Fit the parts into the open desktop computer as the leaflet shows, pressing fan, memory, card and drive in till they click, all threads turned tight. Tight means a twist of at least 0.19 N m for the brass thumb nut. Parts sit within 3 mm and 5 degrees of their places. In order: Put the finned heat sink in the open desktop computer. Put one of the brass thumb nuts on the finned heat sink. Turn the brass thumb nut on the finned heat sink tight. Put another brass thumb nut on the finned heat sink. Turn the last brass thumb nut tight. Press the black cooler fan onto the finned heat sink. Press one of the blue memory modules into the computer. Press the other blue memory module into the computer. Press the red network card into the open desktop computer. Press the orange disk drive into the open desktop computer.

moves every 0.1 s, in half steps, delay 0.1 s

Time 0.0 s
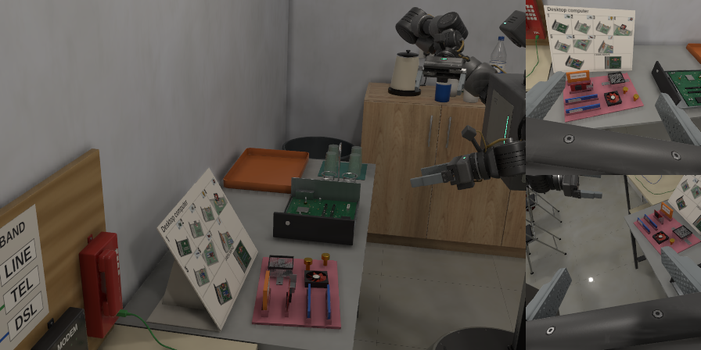C521 R630601702467550420408501538110e636568817 L593630600414535537544511589110e694642549

hold
R500496500 L500496500
R500488500e500488500 L500488500e500488500
R500476500e500474500 L500474500e500476500
R500462500e500462500 L500462500e500462500
R502452502e502456500 L502452500e498454500
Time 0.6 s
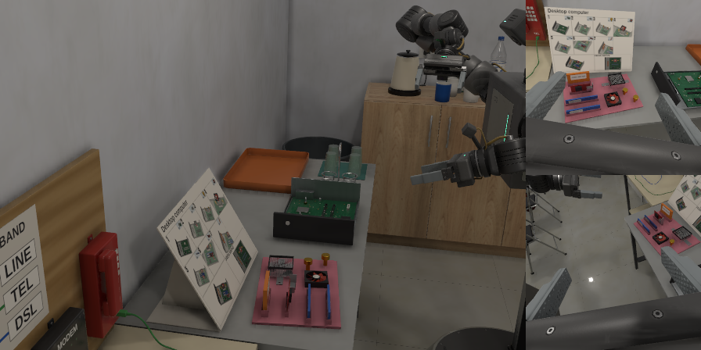C521 R630598702467550420408501538110e636566817 L593628600414535537544511589110e694640549

R502446502e504452500 L502446502e496448498
R500446500e502452500 L500446502e496448498
R500452500e502454500 L500452500e498452500
R500458500e498456500 L500458500e500458500
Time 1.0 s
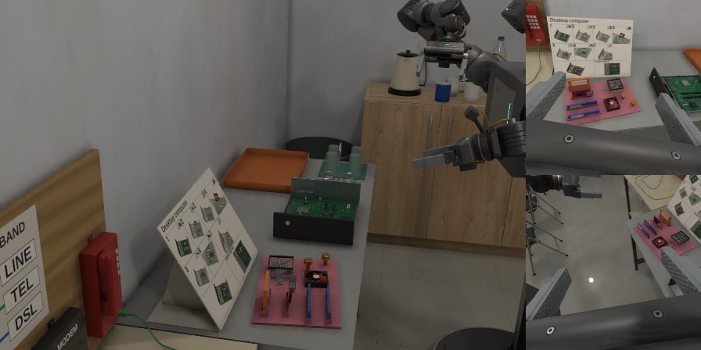C521 R630588702467550420408501538110e637556817 L593618600414535537544511589110e693630548

R500458500e498456500 L500458500e502458500
R500456500e498456500 L500456500e500456500
R500454500e500454500 L500452500e500454500
R500454500e500454500 L500452500e500454500
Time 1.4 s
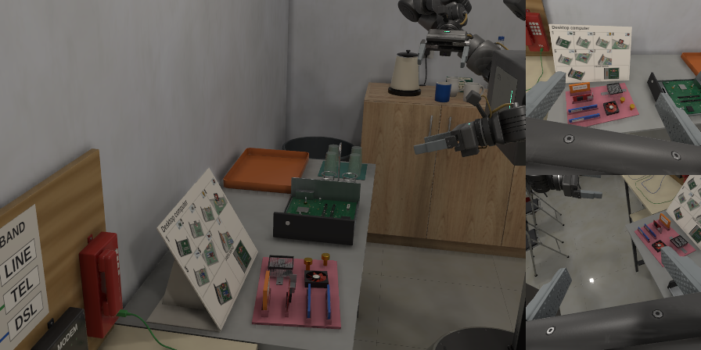C521 R630579702467550420408501538110e637548817 L593609600414535537544511589110e693621548

R500454500e500454500 L500454500e500454500
R500456500e500456500 L500456500e500456500
R500456500e500456500 L500456500e500456500
R500456502e500456500 L500456500e500456500
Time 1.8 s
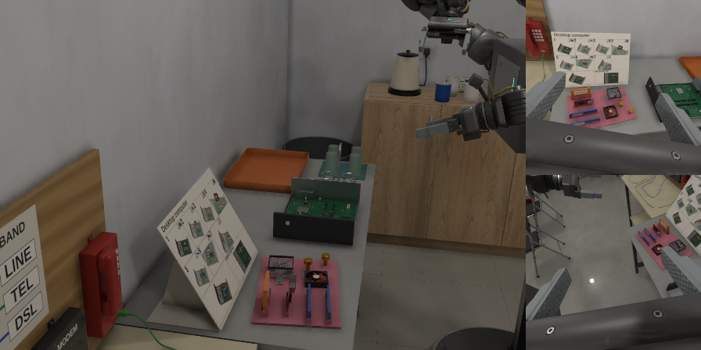C521 R630570702467550420408501538110e637538817 L593600600414535537544511589110e693612548

R500454502e500454500 L500456502e500456500
R502456500e500454500 L502456502e502456500
R502458500e500456500 L502456500e502456500
R500464500e496460500 L500464500e504462502
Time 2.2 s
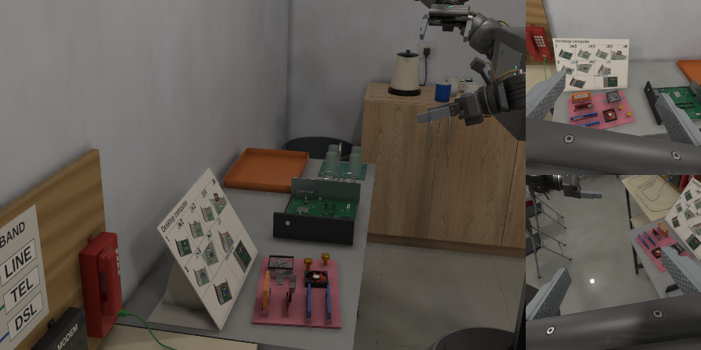C521 R630561702467550420408501538110e637529817 L593591600414535537544511589110e693603548

R500474500e494468499 L500476500e504472502
L500488500
hold
hold
